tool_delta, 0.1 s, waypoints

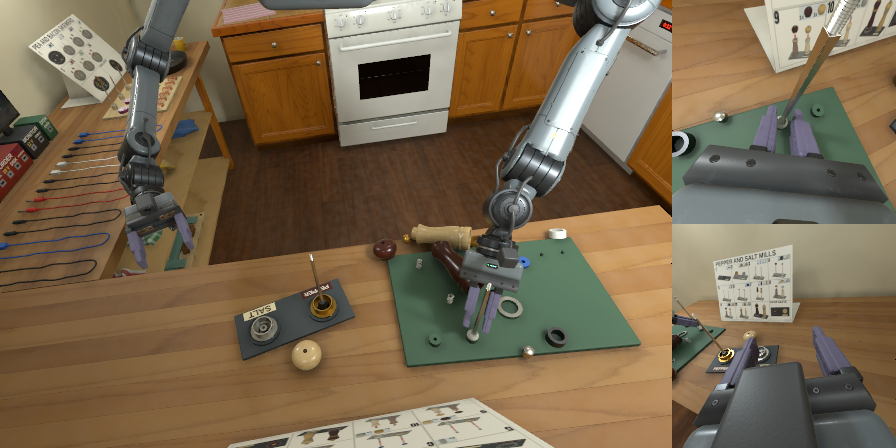R -383 499 451, 45 18 -87, -89 0 -46, 78. L 188 622 333, -30 71 -64, -91 0 42, 22. Base. Camera 686, -8 71 70, 99 11 0

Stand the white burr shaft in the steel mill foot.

R501500501500500500500 L499500500500500500478 B500500500
